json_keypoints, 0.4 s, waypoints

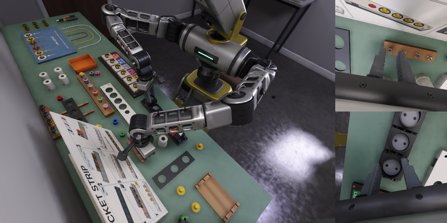R 300 -138 72, -7 19 -98, 94 33 0, 38. L 537 37 51, 0 0 -100, -19 -98 0, 22. Base. Camera 720 251 696, -51 -34 -79, -64 76 9
{"right": {"points": [309.0, -161.2, 189.4, 273.2, -147.7, 72.1, 327.7, -128.5, 71.9]}, "left": {"points": [536.8, 36.9, 170.6, 533.3, 16.2, 50.6, 541.0, 57.3, 50.6]}, "base": [0.0, 0.0, 0.000]}

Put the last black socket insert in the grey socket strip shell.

{"right": {"points": [312.4, -153.6, 186.4, 277.6, -145.5, 68.9, 326.4, -128.1, 67.1]}, "left": {"points": [536.6, 37.0, 170.5, 533.1, 16.3, 50.5, 540.9, 57.4, 50.5]}, "base": [0.1, 0.0, 0.001]}
